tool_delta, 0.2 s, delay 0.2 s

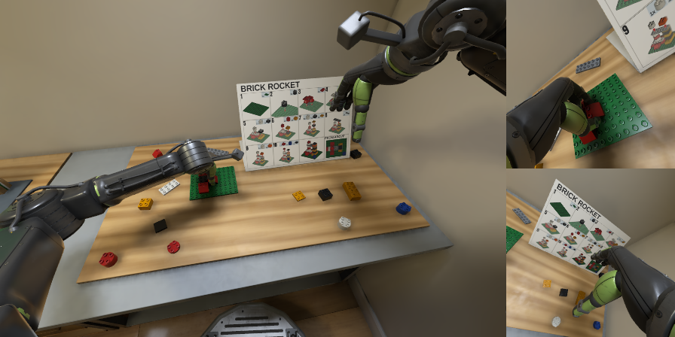R 195 213 351, 0 100 0, -3 0 100, 96, tips 15 -12 123, 21 106 124, 4 106 125, -13 107 122, -28 104 102. L -142 487 428, 0 100 2, 21 2 -98, 14, tips 16 -27 124, 16 -66 125, 7 -45 63, -10 -42 56, -22 -41 51. Base. Head -2 46. Camera 525, 0 72 70, 100 0 0

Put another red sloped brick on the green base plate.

R500500500 L498502509498499500486t502482495i503520494m500500499r500500500l500500499
